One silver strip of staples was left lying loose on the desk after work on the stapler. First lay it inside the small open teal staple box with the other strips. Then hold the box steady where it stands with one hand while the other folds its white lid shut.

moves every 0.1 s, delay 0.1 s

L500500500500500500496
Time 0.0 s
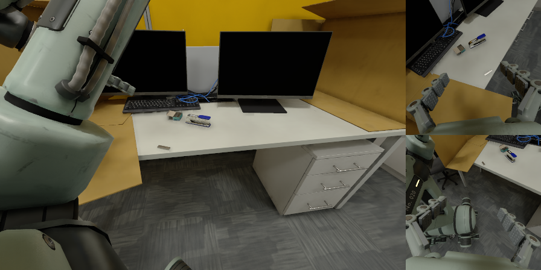C534 R561522268433563540569532564116e631550200 L443530357546567558578501437116e497467311

L501502500500502501500
L502505501500505501485e494495498
L504511502499510502500e487489495
L506517503498515504469e483489497
L508523504498520506500e485498507
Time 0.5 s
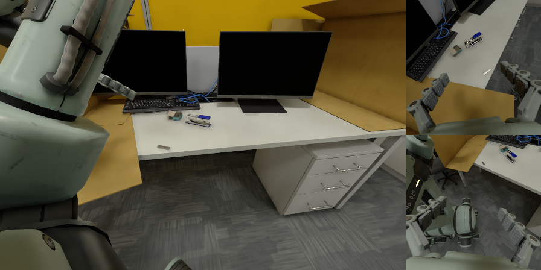C534 R561521268433563540569532564116e631550200 L445535358552569550567503426116e492464310

L509527504498524507460e489507516
L510529504497526507460e492513519
L510529504497526507460e490507512
L510529504498525507466e489503508
L510528504498525507465e496509512
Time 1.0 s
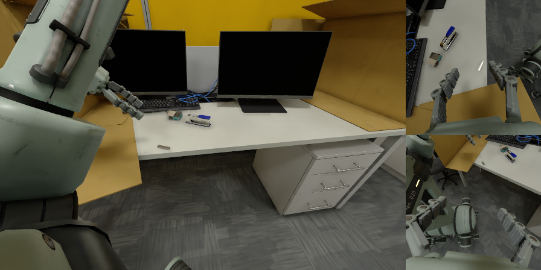C534 R561521268433563540569532564116e631550200 L451551360559578519523505403059e485467318

L509529505498526508500
L509530505498526508485
L509529504498522506500
L508530504498518505494
L506529504499513504500
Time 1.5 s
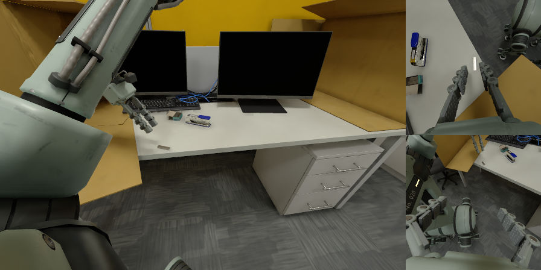C534 R561522268433563540569532564116e631550200 L456568362550586489478501402028e488478326

L505526503500507502500
L503520502
L502514501500500500500
L502507500
L501502500
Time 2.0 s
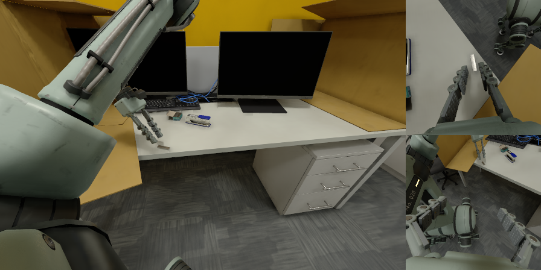C534 R561522268433563540569532564116e631550199 L457578363548586485471500404028e489484330

hold
hold
L502505500
L505511499500501500500
L506514499
L504513499
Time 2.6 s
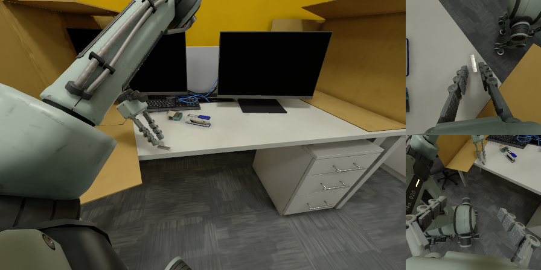C534 R561522268433563540569532564116e631550200 L459581363548586485471500404028e490485330

L501510499
L500507500
L501504500
hold
hold
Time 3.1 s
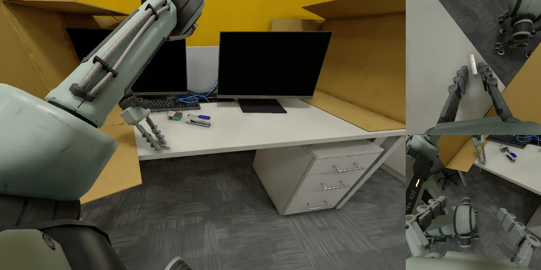C534 R561522268433563540569532564116e631550200 L460585363548586485471500404028e490487331

L500500500500500500492
hold
hold
hold
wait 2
L500500500500500500489
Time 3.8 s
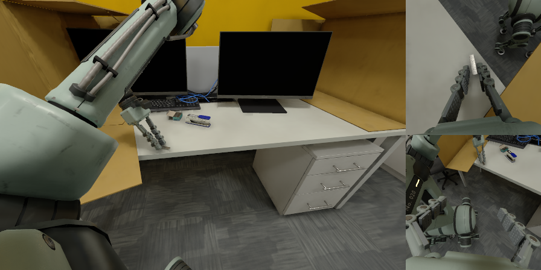C534 R561522268433563540569532564116e631550200 L460585363548586485471500404020e490487331

hold
hold
hold
hold
L500500500500500500495
hold
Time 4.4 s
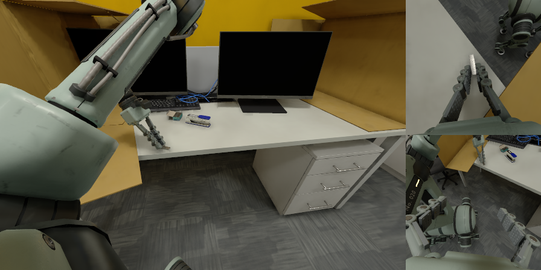C534 R561522268433563540569532564116e631550200 L460585363548586485471500404012e490487331

L500500500500500500504
hold
hold
hold
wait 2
L500495501500499501500
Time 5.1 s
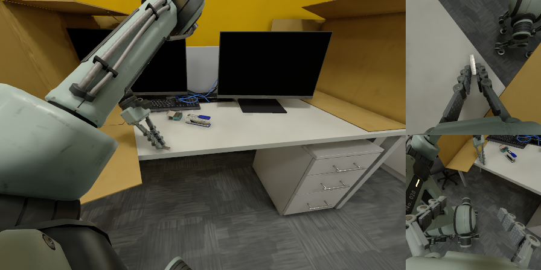C534 R561522268433563540569532564116e631550200 L460585363548586485471500404012e490487331

L500490503500496501500
L502483508499490502500
L503477514498484503500
L504473519497479504500
L505474523497475504500
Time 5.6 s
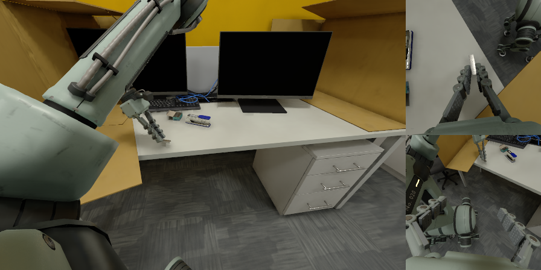C534 R561522268433563540569532564116e631550200 L460576368546588492490497401012e494483327

L505482526497473504500
L505489527497472505500
L505495528497472505500
L506499529498472505500
L505501530498472505500
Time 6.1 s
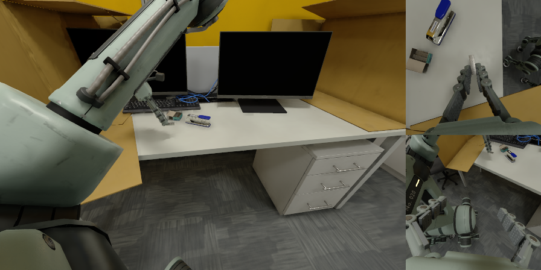C534 R560522268433563540569532564116e631550200 L463569382537592509541492409012e502485324

L505501530497472506500
L505500530497471506500
L506500529497471505500
L506501529498472505500
L506502530498473505500
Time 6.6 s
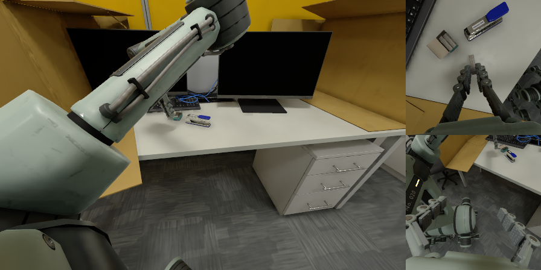C534 R561522268434563540569532564116e631550200 L466569399519596519583494445012e510495324

L506503530498475504500
L505505528498478504500
L503505521499484503500
L502503514500489502500
hold
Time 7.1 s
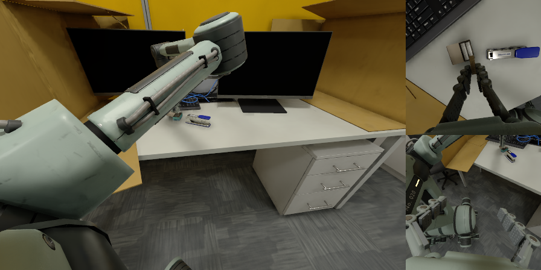C534 R561522268433563540569532564116e631550199 L469571413504598519598500481012e510505328

L500500501
L500500500
hold
L500501501
L500503504
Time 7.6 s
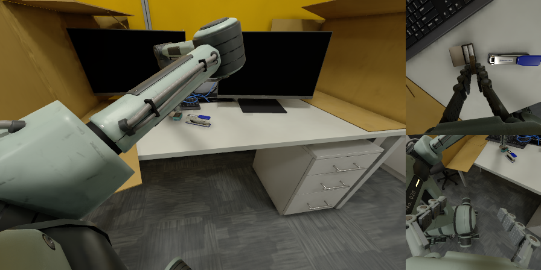C534 R561522268433563540569532564116e631550200 L469571414503598520599500484012e510505329

L501505507
L502509511
L502511514
L501511511
L501510506
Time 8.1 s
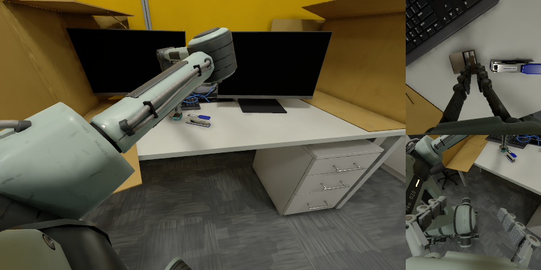C534 R561522268433563540569532564116e631550199 L470576420503598519599500484012e506509332

L501508504501501500500
L500507503
L500505502500500500500
L500503501
hold
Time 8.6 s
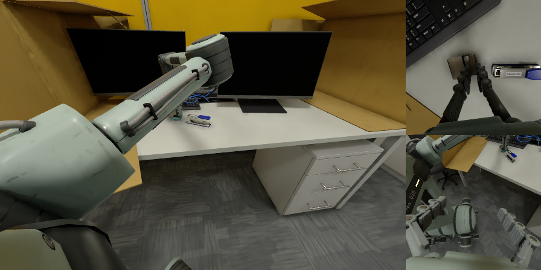C534 R561522268433563540569532564116e631550200 L470579421503598520599500483012e506511333

L500502500
hold
hold
L500501500500500500510
L500501500500500500508
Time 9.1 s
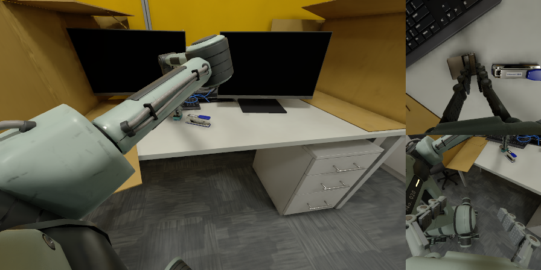C534 R561522268433563540569532564116e631550200 L470579421503598520599500483012e506511333

hold
hold
hold
hold
R499500501500500500497 L500499500
R496503505501500500500 L500497500499501500500
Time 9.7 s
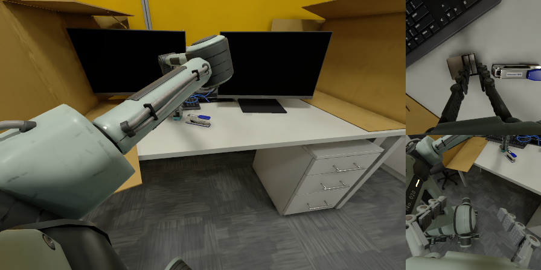C534 R560522268433563540569532564116e631550200 L470580421503598520599500483020e506511333

R491506510502501500489 L500493500499502501506
R482511519503502500500 L500489501498507503500
R474515527504502500478 L501486501497513504515
R467519534505502500500 L502488501495519506500
R463522538506503499486 L503490501494524508521
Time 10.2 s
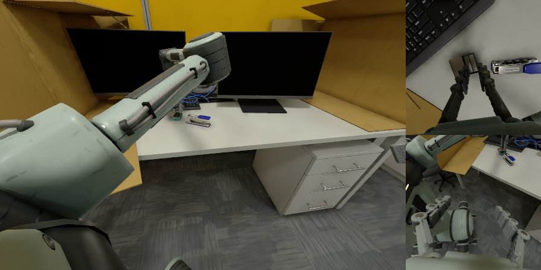C534 R551527278435561545571529564093e629553210 L471574421501599516595504469026e503509334

R461523540507503500500 L504494501493527510500
R461522540507503500482 L505498501493528510508
R461523541507504500500 L506500501493528509500
R461523541508504500482 L506500501493528509510
R461523540507503500500 L506500501493528510500
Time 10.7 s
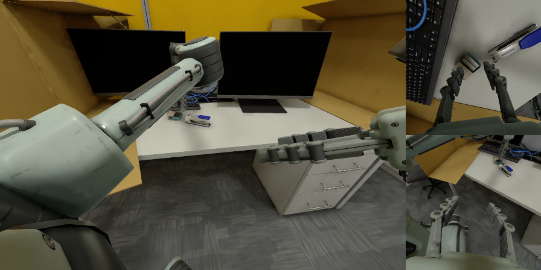C534 R529540301438555555575521563068e620560230 L473572422488599505564512424052e501512336

R462523540507503500482e471520534 L506500501493529510510
R462523541507504500500 L506500501493528510500
R461523541507504500483 L506500501493528509507
R461523540507503500500 L506503501494526509500
R464522538507503500500 L504507501495522508500
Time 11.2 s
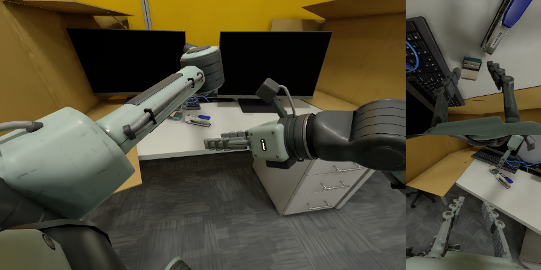C534 R508553323441548565578512561037e603570248 L476572423471596504512507401070e503516335

R478513523 L502505500496513504500e503499497
R493504507 L500501500499504501500e499491499
R500501501501501500488
R489508513502501500500 L501506500499504501500
R472517530504502500482 L500514500497509503500
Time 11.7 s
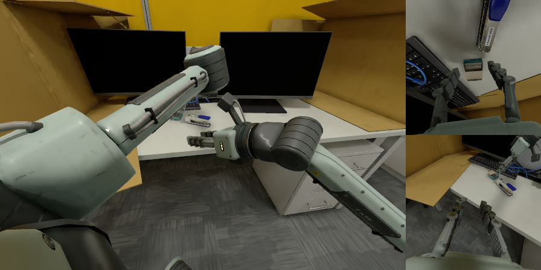C534 R499558332443544569580509560025e595574253 L477574423466594505495504400070e504515335

R462522539506503500500 L500516500497509504500
R461523541507503500488 L500511500499506502500
R463523539507503500500 L500506500500503501500
R465523538506503499493e460507513
R469523535504502499500e464503512
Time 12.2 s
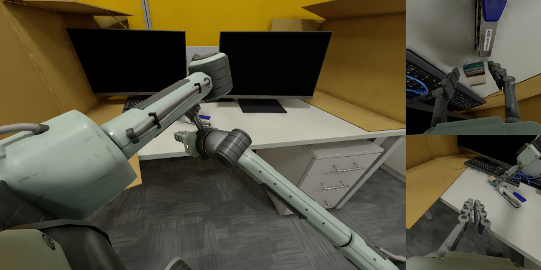C534 R479570354447537576583502556001e573580261 L477580423463593507483500401070e507518334

R473523532503502500500e467503509
R479522527
R484519523
R490514516
R494509510
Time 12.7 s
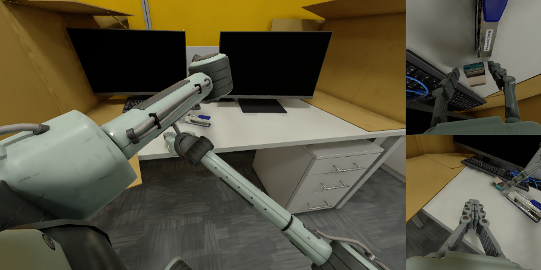C534 R467582369449535579584500555000e559580266 L477580423463593507483500401070e507518334

R497505505
hold
hold
R499502502 L499504500
R498503504 L498508501500500500497
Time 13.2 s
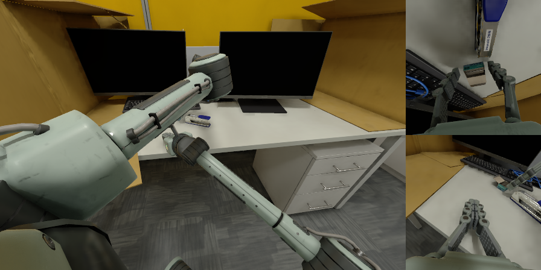C534 R465583371449534579584500555000e557580266 L477580423463593507483500401070e507519334

R496504506 L498511501
R496505507 L498511501
R496505505 L498508501
R497504504 L499505500
hold
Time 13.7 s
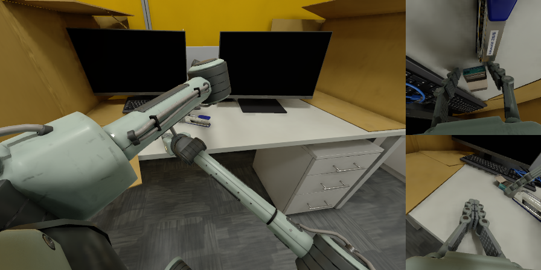C534 R463586374449535579584500555000e554579267 L476585423463593506483500401067e506521335

L500500500
hold
L500500500500500500482
L500500500
hold
hold
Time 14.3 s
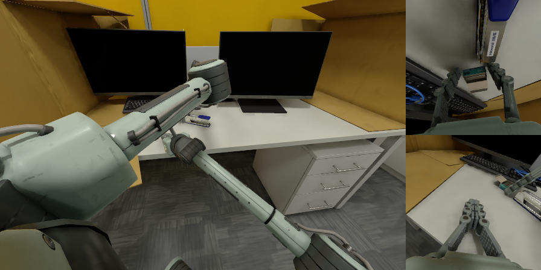C534 R463586374449535579584500555000e554579267 L476585423463593506483500401060e506521335

hold
hold
hold
L500500500500500500492
hold
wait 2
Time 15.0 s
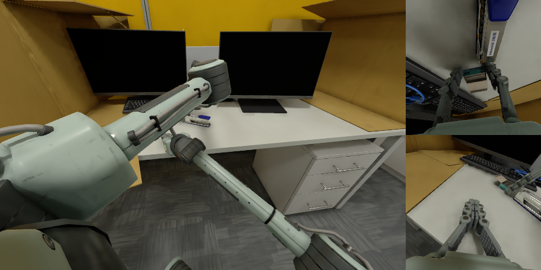C534 R463586374449535579584500555000e554579267 L476585423463593506483500401055e506521335

hold
hold
L498500496500498500500
L497500490500495500500
L496500482500491500500
L494500475500489500500
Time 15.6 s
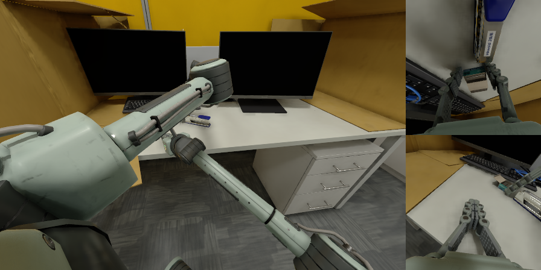C534 R463586375449535579584500555000e554579267 L475585420463593505488500401054e509520332

L494500471499488500500
L496500469499488500500
L499500469499489501500e517492485
L502500468499490501500e518492482
L505500469499492500500e518495482
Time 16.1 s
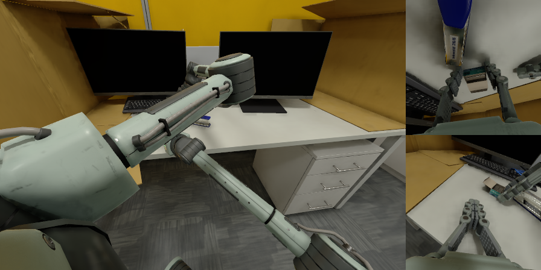C534 R463586375449534579584500555000e554579267 L473585404463593497510500400054e520516323

L507500472499494500500
L506500479
L505500487500498500500
L503500494
hold
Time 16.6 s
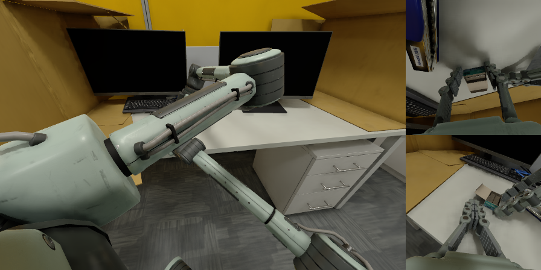C534 R463586375449534579584500555000e554579267 L476585392463593494518501402054e526515316

L500500500499500500500
hold
hold
Re506493504
Re510488507
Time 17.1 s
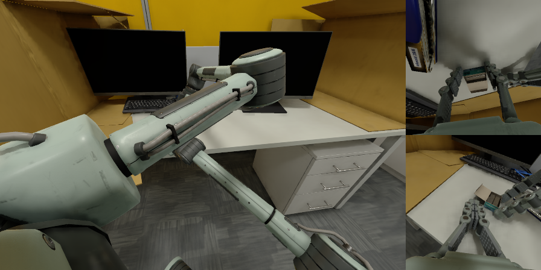C534 R463586374449535579584500555000e555578268 L476585392463593493518500402054e526515316

Re510487507
R499501502
R498500505
R495500506
R494499508
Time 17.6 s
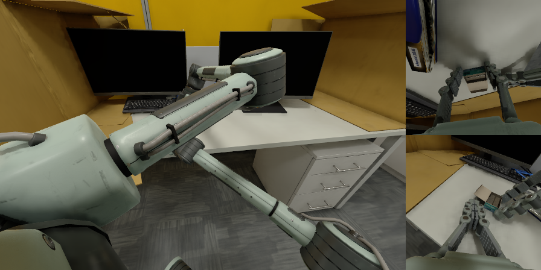C534 R463586376449534579584500554000e556573271 L476585392463593493518500402054e526515316

R496495507
R500492505e501490505
R501490503
R502489503
R504489503
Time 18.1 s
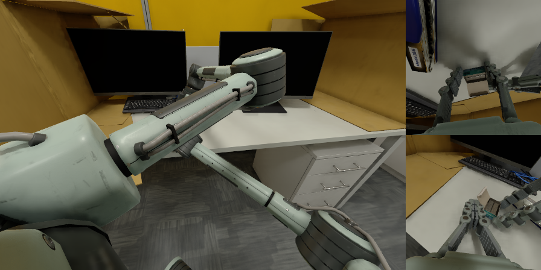C534 R461582379449535579584500555000e555569273 L476585392463593493518500402054e526515316

R507490503
R509492503
R510494503
R511497503
R511500502 L500500500500500500510
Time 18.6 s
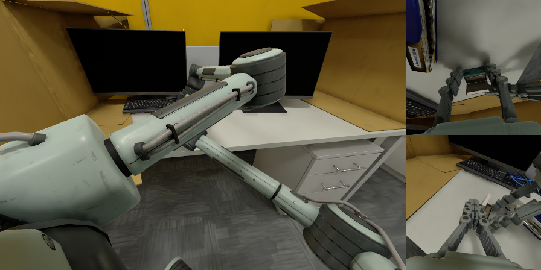C534 R466578381449535579584500555000e559566274 L476585392463593493518500402054e526515316

R508503501
R506505501
R504506501
R502505501
R500503500 L500500500500500500490
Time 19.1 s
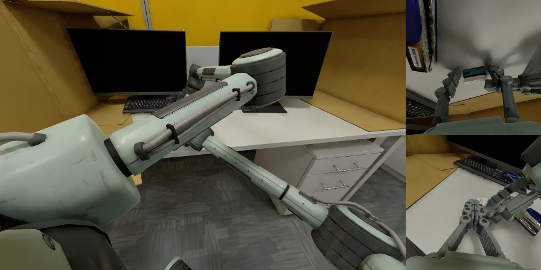C534 R469580381449535579584500555000e561567273 L476585392463593493518500402064e526515316

R500502500
R501503500
R501504500
R501504500
R501504500500500500500
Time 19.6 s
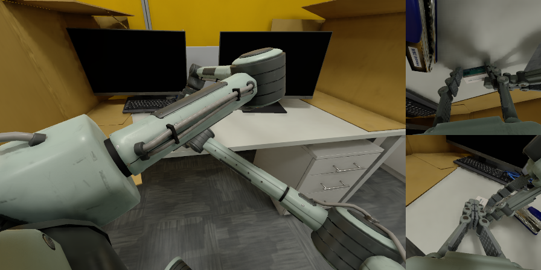C534 R470581381449534579584500555000e561568273 L476585392463593493518500402056e526515317

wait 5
R501504501
hold
R501505501
hold
hold
L500501500500500500504
hold
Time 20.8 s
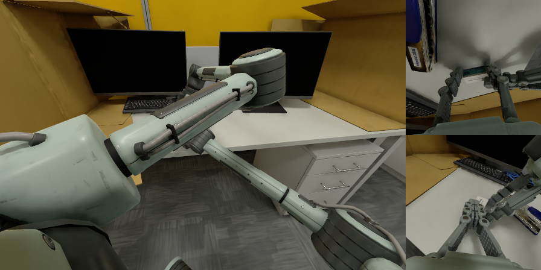C534 R470581381448533579584500555000e561568273 L476585392463593493518500402056e526515317

hold
L500500501
hold
hold
L500501500500500500490
hold
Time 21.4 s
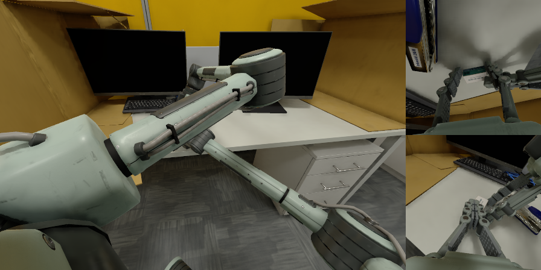C534 R470581381448533579584500555000e561568273 L476585392463593493518500402060e526515317

hold
hold
hold
hold
L500501500500500500493
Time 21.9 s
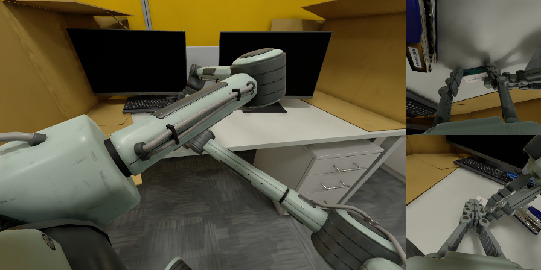C534 R470581381448533579584500555000e561568273 L476585392463593493518500402055e526515317

R500501500 L500501500500500500504
R501498499
R505493494 L498501504
R509487487 L497500509500501500500
R514486478e525501493 L494500517500503500500
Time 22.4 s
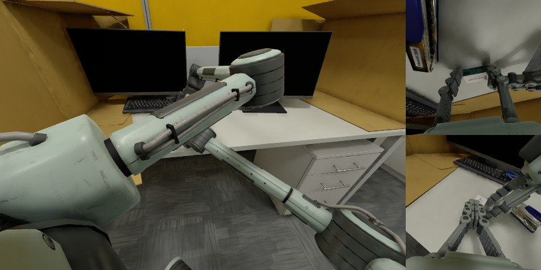C534 R472578378449534579584500555000e565568272 L476585394463593493517500402055e525515318

R519487471 L493501524500505500500
R522488467 L494501529501506499500
R522488466 L496501532501508499500
R521488467 L499500532501510500500
R521489468e529501484 L502500532501512500500
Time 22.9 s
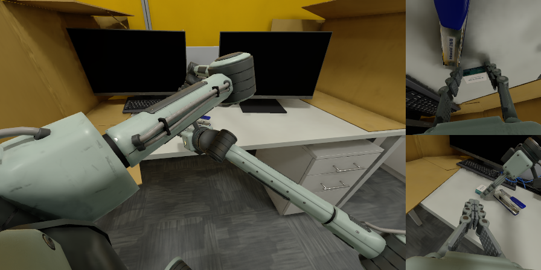C534 R484571360449534579584500554000e581572263 L473585409462593498504499400055e515518328

R517492475 L505500530501513500500
R511495483 L506500528501513500500
R505498491 L505500522501510499500
L504500515501507499500
L502500508
